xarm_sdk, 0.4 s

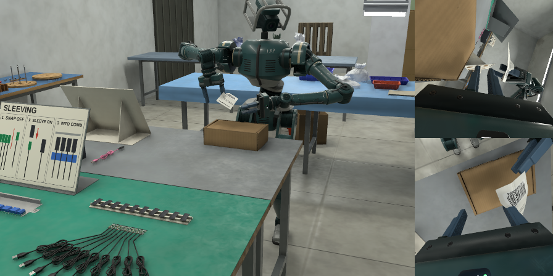R 544 -90 1010, -9 19 -98, 11 98 17, 80. L 491 35 959, 58 -80 -15, 25 0 97, 17. Base. Camera 2321 628 1436, -87 -38 -31, -39 92 -2
right.set_servo_cartesian([543.6, -89.6, 1010.5, 169.9, -6.4, 174.7])
right.set_gripper_position(619)
left.set_servo_cartesian([491.0, 35.3, 958.5, 98.7, 11.3, 37.7])
left.set_gripper_position(135)
base.move(0.0, 0.0, 0.0)

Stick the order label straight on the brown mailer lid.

right.set_servo_cartesian([543.7, -94.2, 945.8, 165.0, -10.0, 172.2])
left.set_servo_cartesian([491.1, 35.3, 969.9, 98.7, 11.3, 37.7])
left.set_gripper_position(386)
base.move(0.1, 0.0, 0.0)
